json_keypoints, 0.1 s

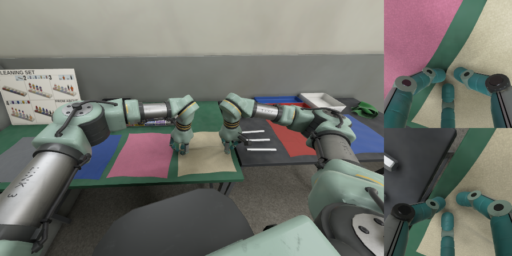R 420 -309 17, -3 -13 -99, 24 96 -13, 19, tips 0 -13 147, 21 9 147, -15 8 147. L 476 -83 17, 4 13 -99, 72 -69 -6, 14, tips 0 17 147, 11 -6 147, -13 -8 147. Base. Head -17 43. Camera 104 -27 506, 70 -22 -68, -30 -96 0
{"right": {"points": [424.2, -293.8, 135.7, 415.6, -327.7, 19.3, 424.7, -290.6, 14.2], "thumb": [0.0, -12.5, 146.9], "index": [20.6, 9.0, 147.0], "middle": [-14.9, 7.8, 147.2]}, "left": {"points": [471.2, -99.7, 135.6, 488.6, -95.2, 15.8, 464.0, -71.8, 17.9], "thumb": [0.0, 17.5, 147.1], "index": [10.8, -6.1, 147.0], "middle": [-13.3, -7.5, 146.6]}, "base": [0.0, 0.0, 0.000], "head": [-0.300, 0.750]}

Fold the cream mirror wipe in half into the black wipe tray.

{"right": {"points": [424.3, -292.9, 133.1, 416.9, -322.1, 16.1, 423.5, -295.4, 12.3], "thumb": [0.0, -7.1, 146.4], "index": [14.1, 8.0, 146.5], "middle": [-9.0, 4.9, 146.7]}, "left": {"points": [470.4, -101.7, 132.3, 483.3, -93.3, 12.6, 465.7, -76.5, 14.4], "thumb": [0.0, 11.6, 146.7], "index": [5.8, -3.1, 146.5], "middle": [-9.3, -5.5, 146.6]}, "head": [-0.302, 0.750]}
